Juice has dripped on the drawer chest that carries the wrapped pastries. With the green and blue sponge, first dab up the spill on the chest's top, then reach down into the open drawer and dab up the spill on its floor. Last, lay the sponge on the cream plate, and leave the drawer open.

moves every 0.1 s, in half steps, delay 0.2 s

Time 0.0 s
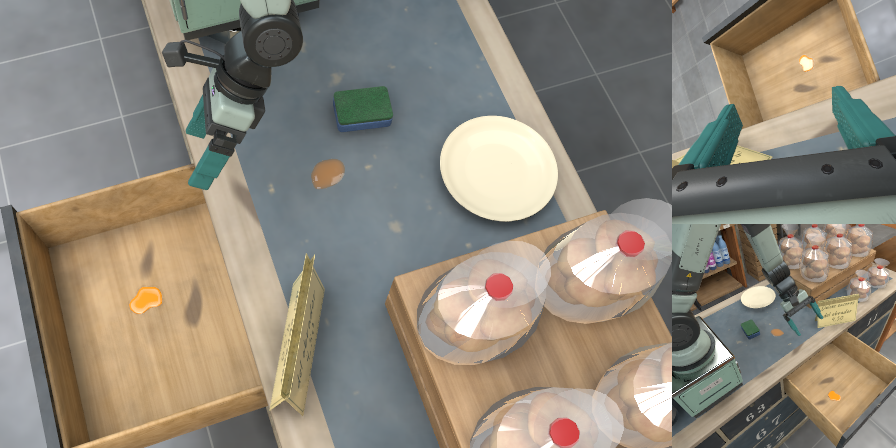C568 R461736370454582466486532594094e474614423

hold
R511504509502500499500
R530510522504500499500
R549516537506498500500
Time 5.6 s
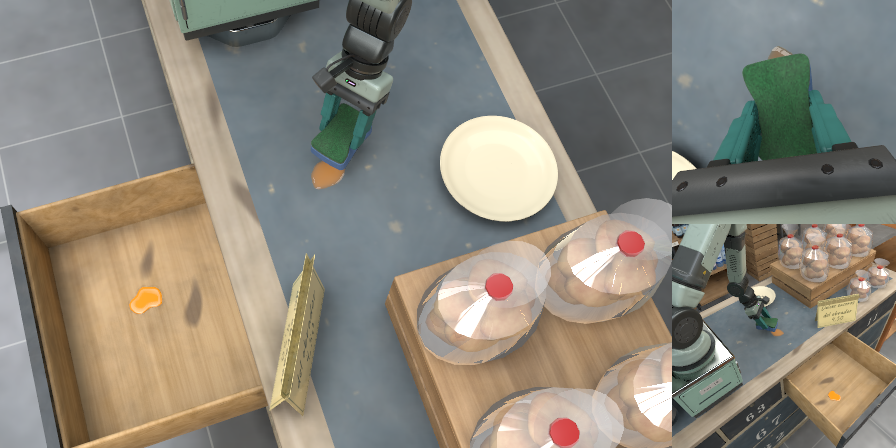C568 R513768398483591463416506554050e508635417

R485508473498464501500
R488506475499466498500
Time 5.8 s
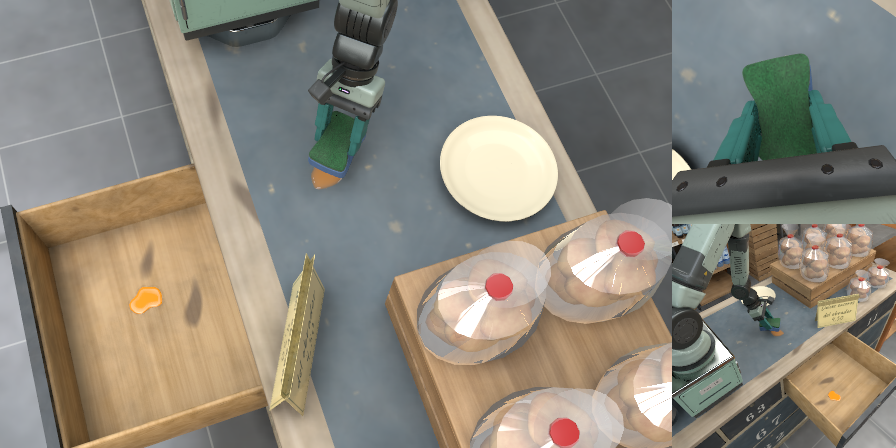C568 R511769395488591461409506542049e506635414

R490504480499474498500
R491504486500482500500
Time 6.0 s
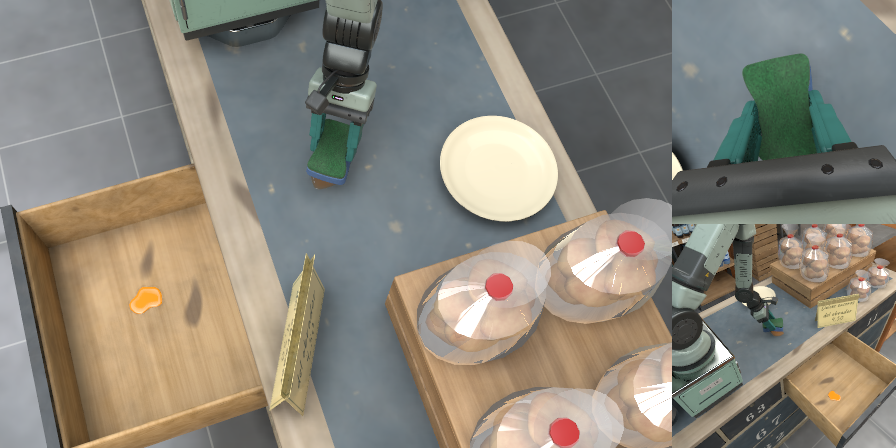C568 R510770392493591459405506529049e503636412

R496502493500490500500
hold
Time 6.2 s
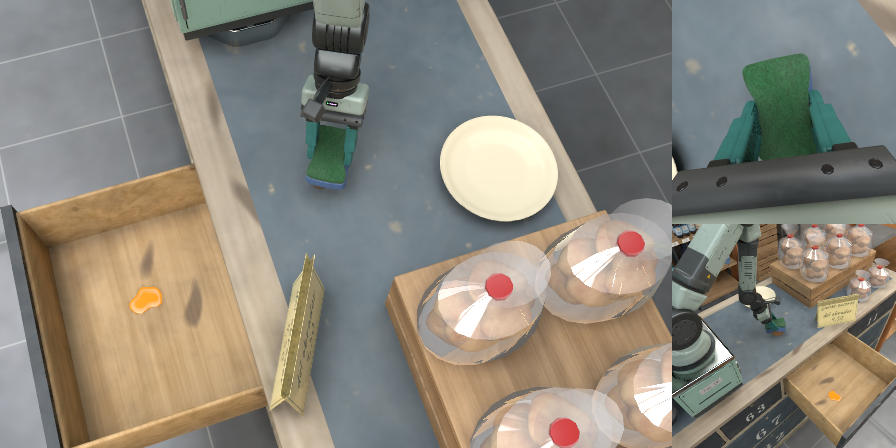C568 R509771390498591459402506519049e498637408

hold
hold
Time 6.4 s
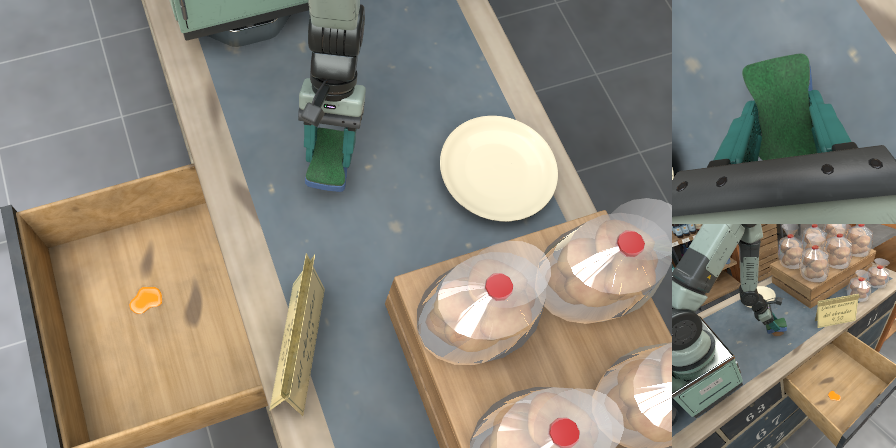C568 R509771389499591459402507517049e498637408

R507518496498500501500
R513536494
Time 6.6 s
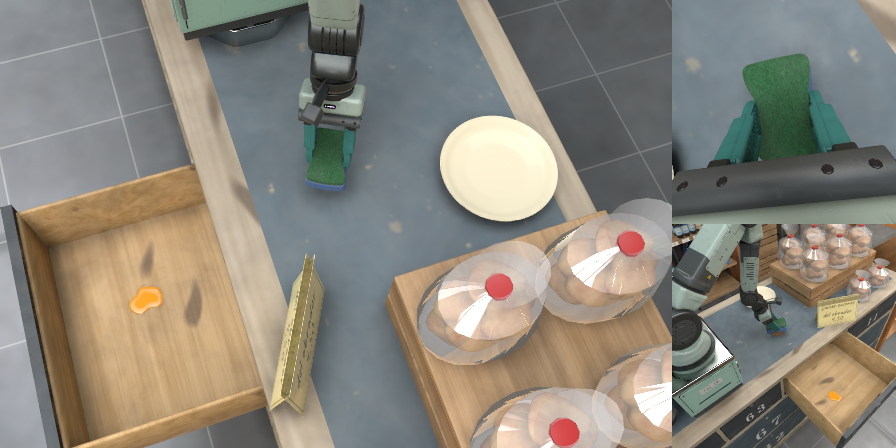C568 R509771389499591459402507517049e498637408

R510544497498500501500
R506542498
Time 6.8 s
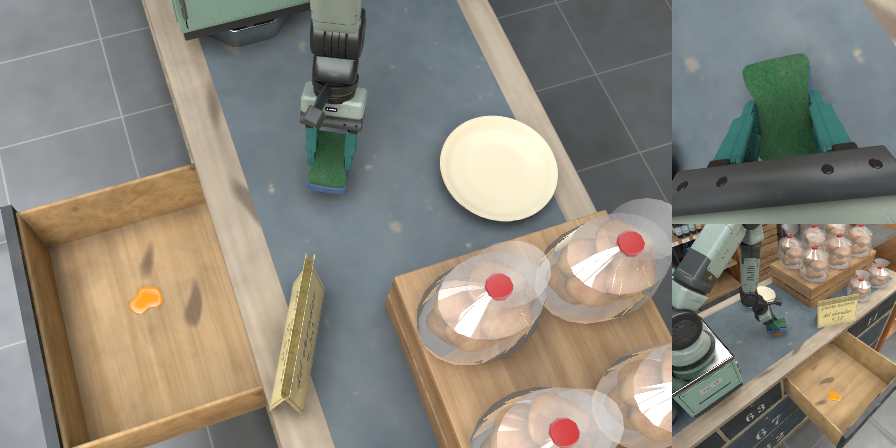C568 R510773389499591458402506517049e498638407

R502524499
R500508500
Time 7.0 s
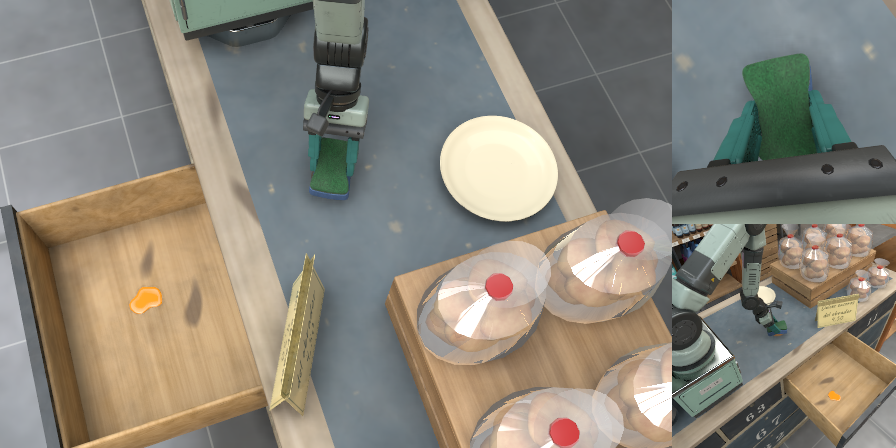C568 R510778389498591458402506517049e500644404

hold
R500500500
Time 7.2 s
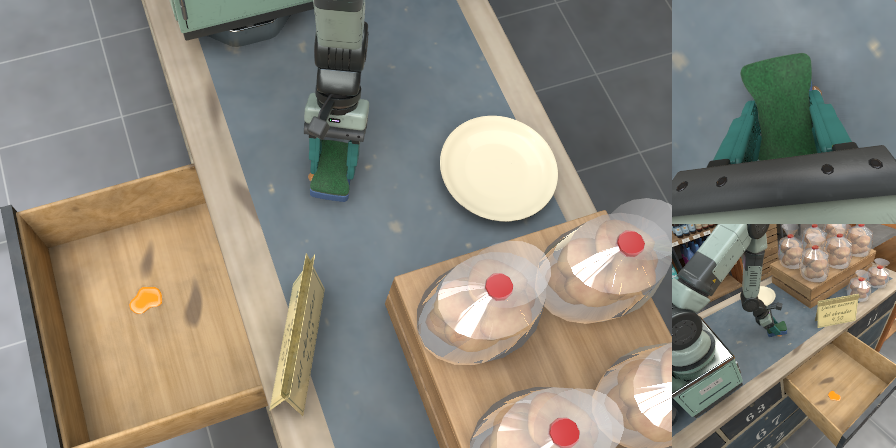C568 R511780388498590457402506517050e501647403

R498484501
R492470502
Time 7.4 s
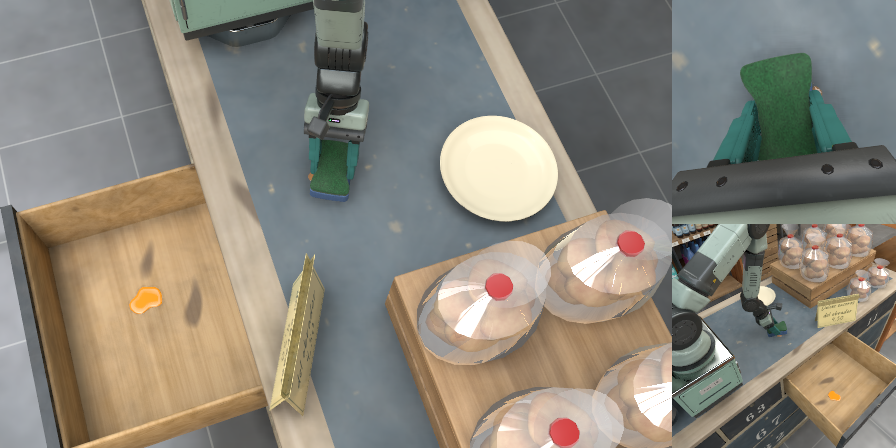C568 R511780388498590457402506517050e501647403

R482478504
R476498503
